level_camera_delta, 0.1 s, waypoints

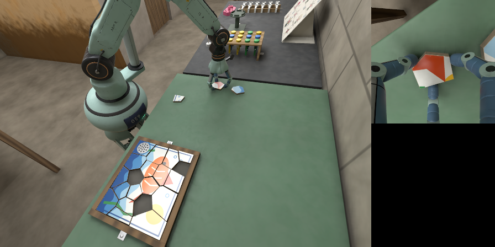R 91 581 739, 0 100 0, 15 0 -99, 56, tips 0 -34 147, 31 18 147, -32 19 146. Base. Camera 596, -11 76 64, 99 14 0

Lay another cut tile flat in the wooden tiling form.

R500495500499501499482t500510497i488493496m511493496 B500500500
